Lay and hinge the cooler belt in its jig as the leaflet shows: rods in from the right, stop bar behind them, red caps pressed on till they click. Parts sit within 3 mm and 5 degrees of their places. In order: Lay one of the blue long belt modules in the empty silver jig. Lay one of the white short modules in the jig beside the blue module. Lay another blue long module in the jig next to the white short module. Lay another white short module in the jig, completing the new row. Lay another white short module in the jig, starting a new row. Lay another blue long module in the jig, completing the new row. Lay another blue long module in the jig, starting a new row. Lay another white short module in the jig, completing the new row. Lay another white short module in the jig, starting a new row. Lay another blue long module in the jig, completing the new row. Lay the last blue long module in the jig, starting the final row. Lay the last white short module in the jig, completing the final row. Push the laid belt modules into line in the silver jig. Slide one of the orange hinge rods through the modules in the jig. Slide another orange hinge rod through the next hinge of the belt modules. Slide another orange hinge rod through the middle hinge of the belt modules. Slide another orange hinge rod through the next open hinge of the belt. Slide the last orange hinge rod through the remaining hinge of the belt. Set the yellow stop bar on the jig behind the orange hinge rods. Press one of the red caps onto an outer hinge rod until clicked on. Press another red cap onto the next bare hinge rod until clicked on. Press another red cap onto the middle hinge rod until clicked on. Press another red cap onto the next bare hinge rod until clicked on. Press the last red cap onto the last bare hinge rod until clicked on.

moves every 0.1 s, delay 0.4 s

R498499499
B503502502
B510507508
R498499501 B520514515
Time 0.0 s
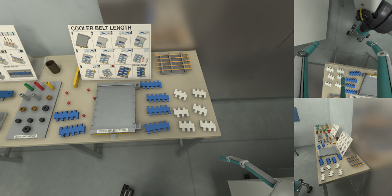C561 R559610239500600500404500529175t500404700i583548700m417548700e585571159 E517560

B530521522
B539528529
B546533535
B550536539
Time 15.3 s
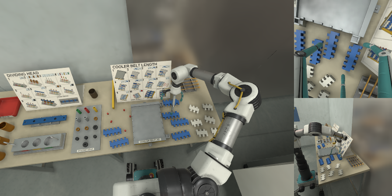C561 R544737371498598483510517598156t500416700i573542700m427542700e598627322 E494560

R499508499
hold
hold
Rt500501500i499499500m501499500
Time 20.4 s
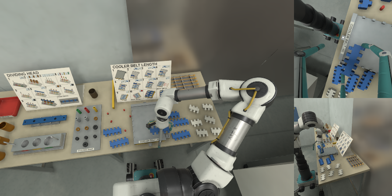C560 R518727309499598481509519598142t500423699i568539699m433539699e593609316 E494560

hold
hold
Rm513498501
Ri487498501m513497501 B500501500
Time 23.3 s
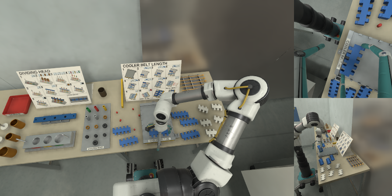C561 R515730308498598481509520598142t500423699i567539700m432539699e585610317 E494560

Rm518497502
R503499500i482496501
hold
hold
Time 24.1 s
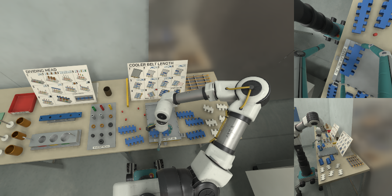C561 R517730308498598481509519598142t500423699i567538699m432539699e591610317 E494560

hold
Rm520496502
hold
R499500499
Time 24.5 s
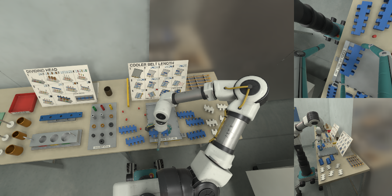C561 R517730308499598481509519598142t500423699i567538699m432539699e592610317 E494560

R499502499
R501505499499500500500
R504507499498501500500
R506508499497502500500i481497502m520496502
R505507499
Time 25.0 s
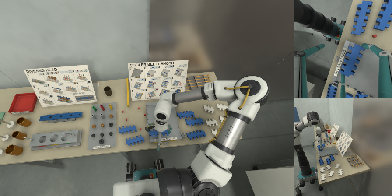C561 R518731308499598481509519598142t500423699i567538699m433539699e592610317 E494560

R503505499
R500503499m521496502
R499501499500501500500
hold
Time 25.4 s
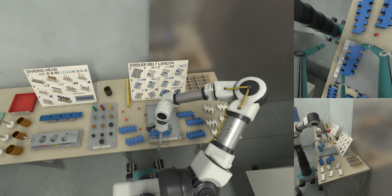C561 R519733308498598478510522597142t500423699i567539699m433538699e594613318 E494560

Ri480496503
R499499499500500500500
hold
Ri479496502
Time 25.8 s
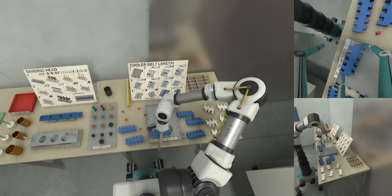C561 R519734308498597478511522597142t500423699i567539699m433538700e594613318 E494560

hold
R499500498501499500500
R499501498501498500500
R499503498
R499504499501499500500i478496501
R499505499
R500505499
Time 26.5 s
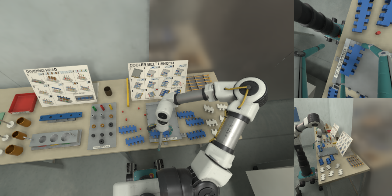C561 R519735308498597478511522597142t500423699i568539700m433538700e594613318 E494560

R499505498
R499506498m521497501
R498505498
R498504499t500499500
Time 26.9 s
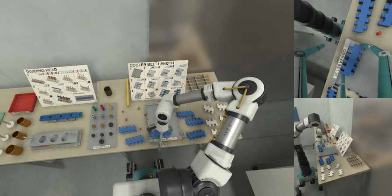C561 R519736308498598479509522597142t500423699i567538700m433538700e593614319 E494560

R499502498t500494500i484500502m516500503
Ri485500503m515501503
R499499496i486501503m515501503
R499499496t500501500i485498502
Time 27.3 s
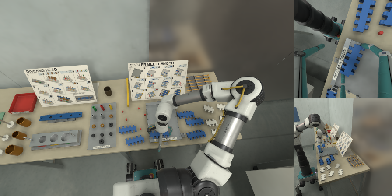C561 R519738307498598479509522597142t500423699i567538699m433539699e592615320 E494560

R499499496t500497500i489500503m511501503
Rt500497500i491499502m510500503
Ri492500502m509499502
Ri493499501m507499501
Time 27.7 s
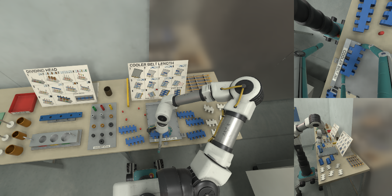C561 R519739307498598479509521597148t500417699i567542700m432541700e592615320 E494560

Ri494499501m506498501
Ri495499501m505498501
Ri496499501m504498501
Ri497499501m503498501
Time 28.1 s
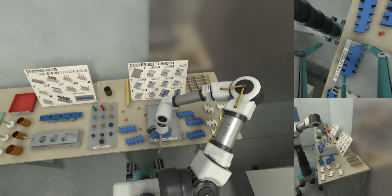C561 R519739307498598479509521597152t500415699i568543701m432543701e592614320 E494560

Ri498498500m502499500
Ri499498500m501499500
Ri500499500m500499500
Ri501499500m499499500
R498500499i502500500m498500500
Ri503500499m497500499
Ri504501499m496501499
hold
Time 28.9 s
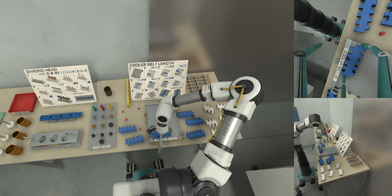C561 R519739306498598479509521597153t500415699i570541701m430542701e592615320 E494560

hold
R499495499
R499492499
R499489499
R500489499
R505487500
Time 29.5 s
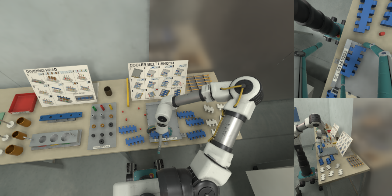C561 R519739307498598479509521597157t500415699i574542700m427543700e592615320 E494560

R513486502500501500500t500503500i498499500m502499500
R528488506500503500500t500509500i493496500m506496500
R542491510500505500500t500512500i490494500m509494500
R554495514500506500500t500512500i490494500m509494500
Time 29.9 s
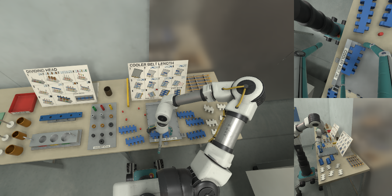C561 R519736307498598479509521597157t500415699i574542700m427543700e593613318 E494560

R561497516500507500500t500512500i490494500m510495500
R565499517500507500500t500512500i490494500m510495500
R566499517500507499500t500512500i490494500m510495500
R566500516500507499500t500510500i490494500m510494500e549536444
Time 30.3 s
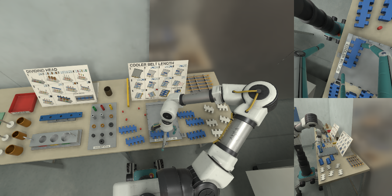C561 R529732309497598479513521597138t500425699i565538700m434538700e608615308 E494560

R566499517500507499500t500505500i496498500m504498500e544541444
R567500517500507499500t500503500i496498500m504498500e538546446
R567499517500507498500t500503500i497498500m503498500e531548451
R567499517500508498500t500507500i491495500m509495500
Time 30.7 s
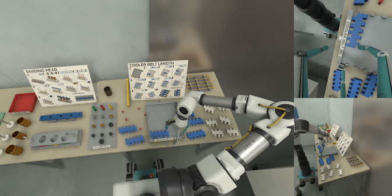C560 R550732315494598479521522595109t500441699i553530700m446531700e627624289 E494560

R567499517499508498500t500501500i499500500m500499500
R567500517499507498500t500498500i502501500m499500500
R567500517499507498500
R567499518500507498500
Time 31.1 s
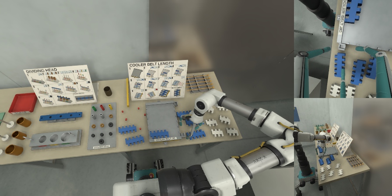C560 R572732321492598480528522593096t500446699i547527700m452528700e638640272 E494560

R568498518500508498500
R568498517500507499500
R568498517499507499500
R567499517499507498500
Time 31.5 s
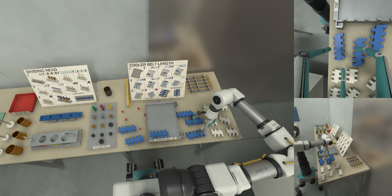C560 R594733328490597480536522590096t500446700i547527700m453527700e641658262 E494560

R564499517500507498500
R554503514500506498500
R543506510500505498500e499471512
R527507506
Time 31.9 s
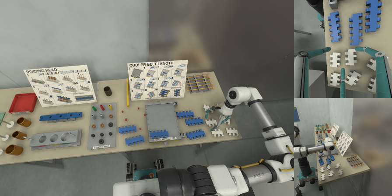C560 R616733334488597480544524587096t500446699i547527700m453527700e641663261 E494560

R514507503501502499500
hold
R501501499
hold
